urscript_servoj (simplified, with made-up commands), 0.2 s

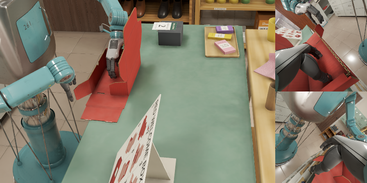R joints 27 52 -34 118 95 -78 -67, 323 -175 924, 2 14 -99, -32 94 13, 73, tips 15 3 124, 21 91 125, 5 90 125. L joints 64 31 -80 93 83 -53 -38, 437 42 878, 4 1 -100, 1 100 1, 72, tips 15 -3 124, 21 -90 125, 4 -91 125. Torso joints 349. Base. Camera 835 -1095 1690, -21 76 -62, 98 20 -7
right: servoj([0.4748, 0.9039, -0.5968, 2.0510, 1.6506, -1.3696, -1.1728])
right: rq_move(61)
right: set_thumb([0.015, 0.003, 0.124])
right: set_index([0.021, 0.091, 0.125])
right: set_middle([0.005, 0.090, 0.125])
left: servoj([1.1256, 0.5454, -1.4013, 1.6278, 1.4467, -0.9222, -0.6555])
left: rq_move(63)
left: set_thumb([0.015, -0.003, 0.124])
left: set_index([0.021, -0.090, 0.125])
left: set_middle([0.004, -0.091, 0.125])
set_torso([0.349])
set_base([0.000, 0.000, 0.0000])

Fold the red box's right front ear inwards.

right: servoj([0.4885, 0.8769, -0.6478, 2.0350, 1.5532, -1.3721, -1.1324])
right: rq_move(62)
left: servoj([1.1082, 0.5291, -1.4139, 1.5915, 1.4342, -0.9142, -0.6722])
left: rq_move(59)
left: set_index([0.021, -0.091, 0.125])
set_base([0.000, 0.000, -0.0002])
